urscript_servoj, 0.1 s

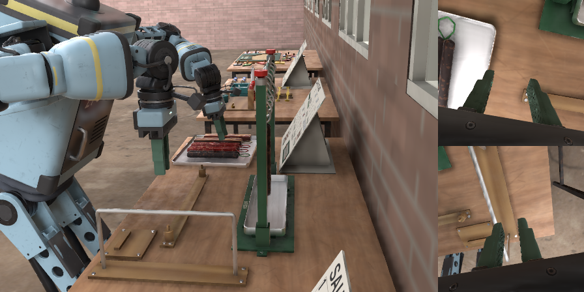R joints 124 78 -98 128 94 -91 49, 372 -356 272, 0 0 -100, 1 -100 0, 20. L joints 120 79 -122 130 62 -63 57, 378 364 136, 22 1 -98, -2 -100 -1, 46. Torso joints 442. Base. Camera 633 -1212 576, -16 94 -29, 99 16 -4
servoj([2.1573, 1.3589, -1.7064, 2.2280, 1.6372, -1.5882, 0.8593]) # right
rq_move(209) # right
servoj([2.0882, 1.3875, -2.1372, 2.2768, 1.0846, -1.1059, 0.9938]) # left
rq_move(148) # left
set_torso([0.442])
set_base([0.000, 0.000, 0.0000])

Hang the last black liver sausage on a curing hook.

servoj([2.1591, 1.3586, -1.7052, 2.2281, 1.6382, -1.5903, 0.8597]) # right
servoj([2.0954, 1.4579, -2.1108, 2.1580, 1.2972, -1.1951, 0.7314]) # left
set_base([0.000, 0.000, -0.0001])
